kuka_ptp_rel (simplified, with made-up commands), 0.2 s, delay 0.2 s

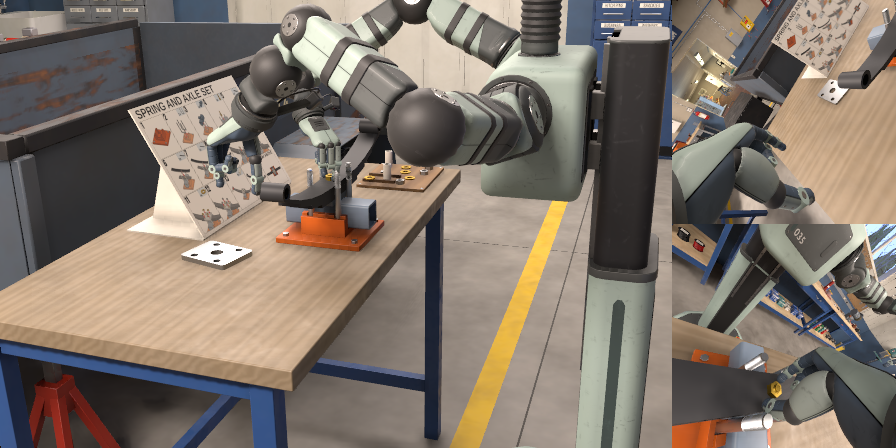R joints 124 7 21 79 -26 -71 -105, 465 -59 929, -3 3 -100, -76 65 4, 15, tips 12 20 105, 13 58 105, 5 36 62, -8 34 55. L joints 159 80 52 113 78 -10 -71, 437 378 1040, 1 0 -100, -97 26 -1, 39, tips 12 -4 104, 12 -75 106, 5 -36 62, -8 -33 55. Torso joints 680. Base. Camera -121 1406 1388, 34 -88 -34, -93 -35 -3

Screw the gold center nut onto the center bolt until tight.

L: GRIP(39.2)
